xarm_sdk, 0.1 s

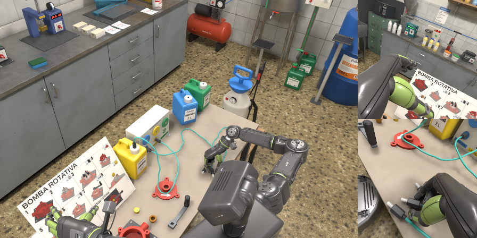R 382 -335 15, -33 18 -93, 64 77 -8, 12, tips 14 27 124, 16 65 125, 7 43 74, -10 40 66, -22 39 60. L 333 339 406, 79 -33 -52, -48 -86 -18, 96, tips 15 12 123, 21 -106 124, 4 -106 125, -13 -107 122, -28 -104 102. Base. Camera -193 432 1180, 55 -50 -66, -64 -76 4
right.set_servo_cartesian([382.4, -335.0, 15.2, -174.9, -21.6, 138.3])
right.set_gripper_position(107)
right.move_thumb(14.5, 26.9, 124.1)
right.move_index(15.6, 64.7, 124.6)
right.move_middle(6.5, 43.3, 74.3)
right.move_ring(-10.1, 40.1, 66.2)
right.move_little(-21.7, 39.1, 59.9)
left.set_servo_cartesian([332.9, 339.4, 406.3, -160.9, -57.0, -45.2])
left.set_gripper_position(850)
left.move_thumb(15.0, 12.0, 123.1)
left.move_index(21.1, -105.6, 124.2)
left.move_middle(3.9, -106.2, 125.3)
left.move_ring(-12.6, -106.9, 121.5)
left.move_little(-28.1, -104.4, 102.2)
base.move(0.0, 0.0, 0.0)

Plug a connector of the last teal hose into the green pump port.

right.set_servo_cartesian([380.4, -335.5, 6.3, -174.4, -22.1, 141.1])
right.set_gripper_position(133)
right.move_thumb(14.5, 29.3, 124.1)
right.move_index(14.5, 69.3, 125.6)
right.move_middle(6.6, 43.6, 73.4)
right.move_ring(-10.4, 40.1, 65.6)
right.move_little(-21.5, 39.1, 60.0)
left.set_servo_cartesian([333.8, 339.5, 406.2, -161.0, -56.9, -45.1])
base.move(-0.1, 0.0, 0.0)
